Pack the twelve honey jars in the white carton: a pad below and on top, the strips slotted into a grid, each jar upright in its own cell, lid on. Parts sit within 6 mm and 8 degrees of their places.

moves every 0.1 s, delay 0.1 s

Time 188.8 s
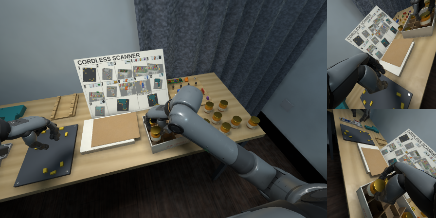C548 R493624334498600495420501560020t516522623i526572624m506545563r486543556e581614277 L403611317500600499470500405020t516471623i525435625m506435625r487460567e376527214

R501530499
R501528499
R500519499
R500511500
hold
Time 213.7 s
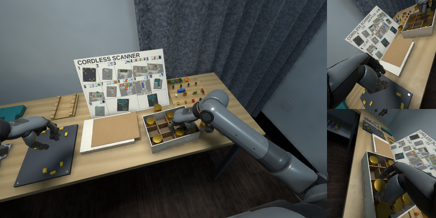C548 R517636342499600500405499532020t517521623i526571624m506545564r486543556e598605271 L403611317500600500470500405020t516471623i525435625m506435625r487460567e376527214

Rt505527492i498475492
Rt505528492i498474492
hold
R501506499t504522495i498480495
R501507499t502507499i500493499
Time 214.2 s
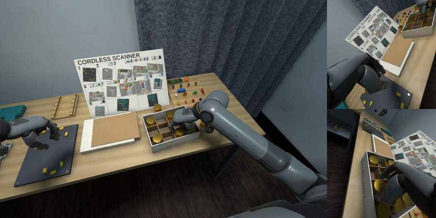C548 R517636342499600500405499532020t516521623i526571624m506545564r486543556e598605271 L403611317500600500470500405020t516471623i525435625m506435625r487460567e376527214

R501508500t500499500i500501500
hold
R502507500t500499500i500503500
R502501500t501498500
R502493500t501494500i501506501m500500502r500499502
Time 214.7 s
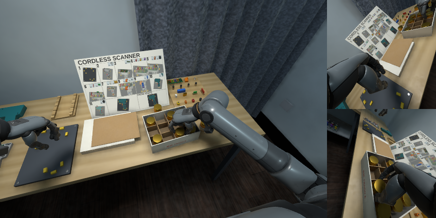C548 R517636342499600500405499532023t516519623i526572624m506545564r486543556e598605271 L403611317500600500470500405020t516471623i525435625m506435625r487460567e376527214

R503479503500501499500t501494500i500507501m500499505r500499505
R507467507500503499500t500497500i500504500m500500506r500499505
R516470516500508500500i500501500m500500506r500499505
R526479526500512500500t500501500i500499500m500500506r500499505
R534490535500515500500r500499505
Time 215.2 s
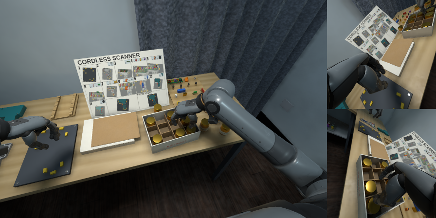C548 R523625347500600500408500540031t516514623i526578625m506544571r487541562e601601275 L403611317500600500470500405020t516471623i525435625m506435625r487460567e377527214

R538497539500517500500m500500503
R539502539500518500500
R538505538501518500500
R538508537501517499500
R537511537500517499500
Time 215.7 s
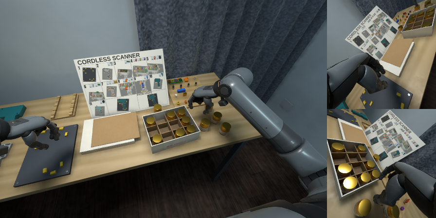C548 R543625368500600500426500567029t517515623i526578625m506544575r487540567e601599277 L403611317500600500470500405020t516471623i525435625m506435625r487460567e376527214

R535514536500517500500
R532515533501516500500
R524512524501512499500
R514509514501507499500
R506505506
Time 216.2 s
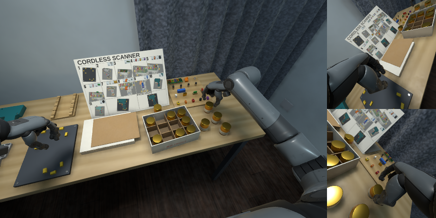C548 R560631384500600499447501584029t517515623i526578625m506544575r487540567e598599281 L403611317500600499470500404020t516471623i525435625m506435625r487460567e376526214

hold
hold
hold
R499503501t500498500i500502500
R499507502500501500500
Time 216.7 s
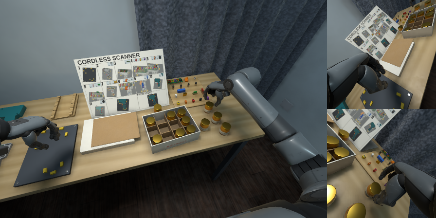C548 R561632385500600500448500585029t517515623i526578625m506544575r487540567e598599282 L403611317500600500470500405020t516471623i525435625m506435625r487460567e376527214

R499512503
R499515503
R499513502
R500509500
R500504499
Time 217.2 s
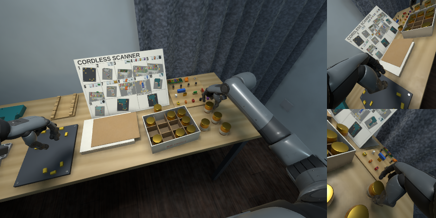C548 R560639387500600500448500586032t516513623i527579625m506544575r487540567e597600282 L403611317500600499470500405020t516471623i525435625m506435625r487460567e376527214

hold
R500500500
hold
Rt501503500i500498500
R500500500t500509500i499492500
R500501500t500502500i500497500
Rt500508499i499493499m500500499r500500499
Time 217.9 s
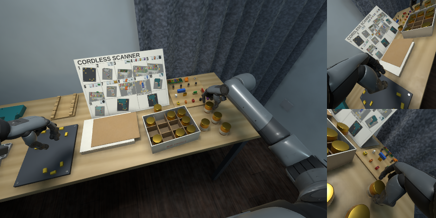C548 R560639387500600500448500586028t517516623i526577625m506544575r487540567e596601282 L403611317500600499470500405020t516471623i525435625m506435625r487460567e376527214

Rt502519496i499483496m500500497r500500497
Rt503530493i498473492
R500499500t503529492i498473491m500500497r500500497
R500494500t504530491i498472490m500500497r500500497
R499486500i498471490m500500497r500500497
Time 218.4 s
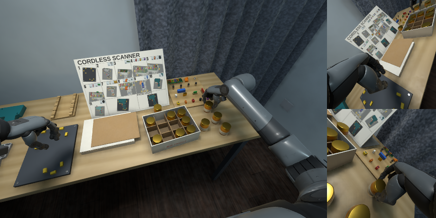C548 R560640387500600500448500586019t515522623i526571624m506544572r487541564e596601282 L403611317500600500470500405020t516471623i525435625m506435625r487460567e376527214

R495474499501498500500t507529491m500500497r500500497
R489465496500496500500m500500497r500500497e501494506
R478463492500493500500t508528492i498473491m500500497
R467467489500489500500t507527492i498474491m500500497r500501498
R459475486499487500500t507525493i498476492m500500497r500501498
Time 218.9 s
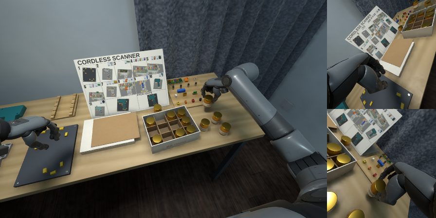C548 R555626385500600501443499582019t514522623i526571624m506544567r487541559e597598284 L403611317500600499470500405020t516471623i525435625m506435625r487460567e376527214

R455479484499486500500t506524494i498477493
R453484483500485500500t506523494m500501498r500501499
R452488483500485500500t505523494i498478493
R451492483499486501500r500501499
R450495483499486501500
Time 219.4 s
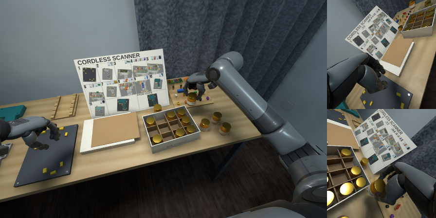C548 R531615376501600500423500564020t516522623i526572625m506545563r487542557e593597290 L403611317500600499470500404020t516471623i525435625m506435625r487460567e376527214

R450500483500485500500
R451505483500486500500
R454509483500487501500t505524494i498476493
R460511485500487501500
R471510489500490500500
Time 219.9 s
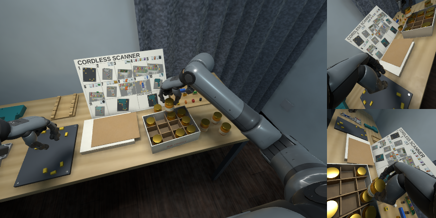C548 R502617366500600500408500539020t516522623i526572625m506545563r486543556e581599298 L403611317500600499470500404020t516471623i525435625m506435625r487460567e376527214

R482508494500494500500
R492505497t505523494i498478493
Rt505522494i498479493
Rt504521495i498480494
R501499500t504521495
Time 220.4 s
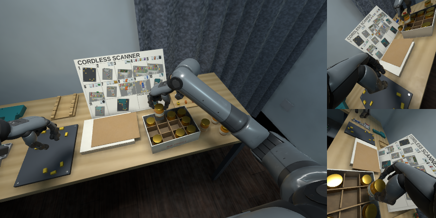C548 R495620364500600500405500532020t516522623i526571625m506545563r486543556e578600299 L403611317500600499470500405020t516471623i525435625m506435625r487460567e376527214

R501500500t504522494i498478493
R502504499
R502510499
R502519499t505523494
R501527499
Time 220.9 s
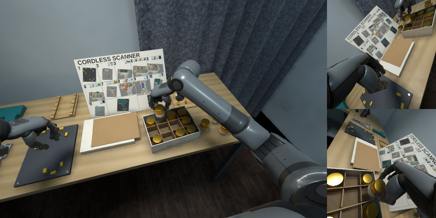C548 R495623364500600500405500532020t516522623i526571625m506545563r486543556e579601297 L403611317500600499470500405020t516471623i525435625m506435625r487460567e376527214

R501530499i498477493
R501529499
R500520499
R500510499
R500503500
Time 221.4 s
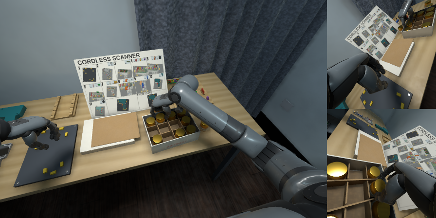C548 R495637363500600500405500532020t517521623i526571625m506545563r486543556e579604294 L403611317500600500470500405020t516471623i525435625m506435625r487460567e376527214

R500504500
hold
hold
R500506500t502512498i499489498
R500507500t500499500i500499500
Ri500501500
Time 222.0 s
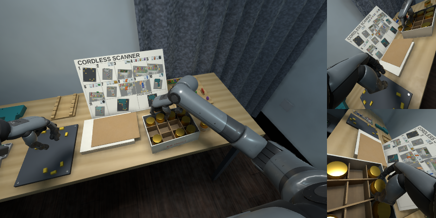C548 R495637364500600500405500532021t516521623i526571625m506545563r486543556e578604295 L403611317500600500470500404020t516471623i525435625m506435625r487460567e376527215

R500506500t500499500i500502500
R501501500t500498500i500503500
R501493500t500497500i500504500
R503479500t501494500i501507500m500499504r500499504
R508467501500501501500m500498507r500499505
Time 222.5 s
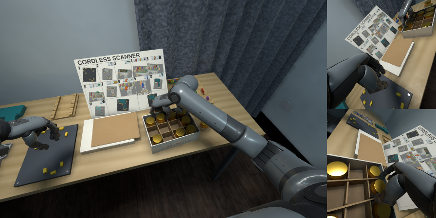C548 R496635363500600500405500532026t516518623i526575625m506545563r486543556e579603295 L403611317500600499470499405020t516471623i525435625m506435625r487460567e376527214

R521470501500504500500t500498500i500502500m500499508r500500506
R535479502500506500500m500500507r500499506
R546489502499508500500t500501500m500500505
R552496503499509500500m500500503r500499504e526499479
R553500503500509500500r500499502e524500476
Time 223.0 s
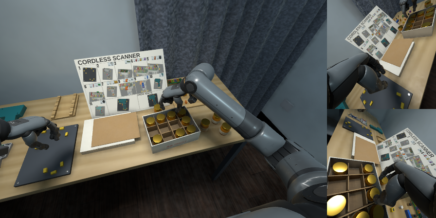C548 R513623364500600500409500542029t517515623i526578625m506544574r487541565e591600289 L403611317500600500470500405020t516471623i525435625m506435625r487460567e376527214

R553503503500509500500
R553505503500509500500
R553507503500509500500
R552509503500510499500
R552511503500509499500
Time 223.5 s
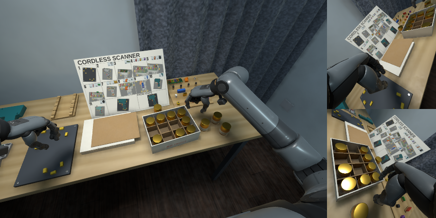C548 R542625366499600500418499557029t517515623i526578625m506544574r487540567e602598276 L403611317500600500470500405020t516471623i525435625m506435625r487460567e376527214

R549513503499509500500
R545513502500508500500
R533511501500506499500
R520508501500504499500
R509504501
